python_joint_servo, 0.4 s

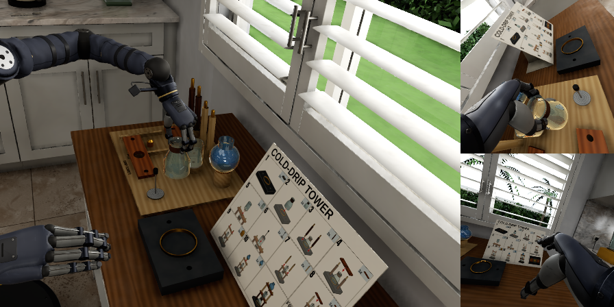R joints 67 66 -61 112 -93 25 -160, 579 -166 1040, 30 61 -73, 77 30 57, 96, tips 15 -12 123, 21 106 124, 4 106 125, -13 107 122, -28 104 102. L joints 33 83 -33 106 85 -55 -1, 504 415 895, 0 0 -100, -94 34 0, 41, tips 15 -18 124, 24 -74 125, 7 -74 125, -10 -42 56, -22 -42 51. Torso joints 613. Base. Camera 916 -548 1562, -21 81 -55, 94 31 10
right.servo_j([1.164, 1.155, -1.060, 1.951, -1.624, 0.430, -2.791])
right.gripper.move(0.096)
right.move_thumb(0.015, -0.012, 0.123)
right.move_index(0.021, 0.106, 0.124)
right.move_middle(0.004, 0.106, 0.125)
right.move_ring(-0.013, 0.107, 0.122)
right.move_little(-0.028, 0.104, 0.102)
left.servo_j([0.578, 1.447, -0.571, 1.847, 1.484, -0.962, -0.012])
left.gripper.move(0.041)
left.move_thumb(0.015, -0.018, 0.124)
left.move_index(0.024, -0.074, 0.125)
left.move_middle(0.007, -0.074, 0.125)
left.move_ring(-0.010, -0.042, 0.056)
left.move_little(-0.022, -0.042, 0.051)
torso.move(0.613)
base.move(0.000, 0.000, 0.000)

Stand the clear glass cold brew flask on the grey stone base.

right.servo_j([1.164, 1.154, -1.060, 1.949, -1.621, 0.430, -2.794])
left.servo_j([0.773, 1.244, -0.607, 1.783, 1.351, -1.158, 0.051])
left.gripper.move(0.026)
left.move_thumb(0.017, -0.038, 0.120)
left.move_index(0.023, -0.065, 0.123)
left.move_middle(0.006, -0.065, 0.122)
left.move_ring(-0.011, -0.042, 0.056)
